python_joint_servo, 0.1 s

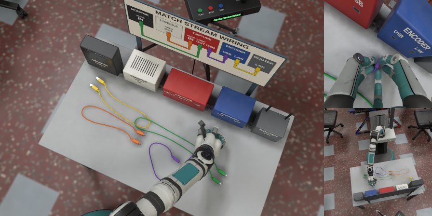R joints 23 48 91 79 14 12, 758 -231 25, 64 -1 -76, -26 -94 -20, 24, tips 0 -20 146, 18 -6 145, 12 16 145, -11 16 145, -18 -6 145. Torso joints 664. Base. Camera 388 -180 1403, 27 13 -95, 43 -91 0
arm.servo_j([0.402, 0.833, 1.596, 1.387, 0.247, 0.214])
arm.gripper.move(0.024)
arm.move_thumb(0.000, -0.020, 0.146)
arm.move_index(0.018, -0.006, 0.145)
arm.move_middle(0.012, 0.016, 0.145)
arm.move_ring(-0.011, 0.016, 0.145)
arm.move_little(-0.018, -0.006, 0.145)
torso.move(0.664)
base.move(0.000, 0.000, 0.000)

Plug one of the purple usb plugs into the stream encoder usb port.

arm.servo_j([0.404, 0.834, 1.602, 1.411, 0.247, 0.188])
arm.gripper.move(0.020)
arm.move_thumb(0.000, -0.017, 0.146)
arm.move_index(0.017, -0.006, 0.147)
arm.move_middle(0.011, 0.015, 0.147)
arm.move_ring(-0.010, 0.015, 0.147)
arm.move_little(-0.017, -0.006, 0.147)
